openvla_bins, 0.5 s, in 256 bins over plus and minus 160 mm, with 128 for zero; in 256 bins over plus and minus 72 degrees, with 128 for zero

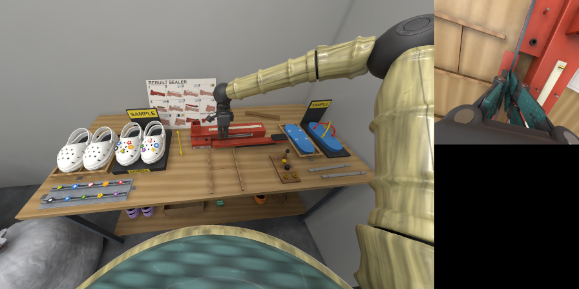R 31 -51 774, 2 71 71, -12 -70 70, 4. Base. Camera 609, 0 -70 -71

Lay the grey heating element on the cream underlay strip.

178 72 168 127 127 129 0 128 128 128
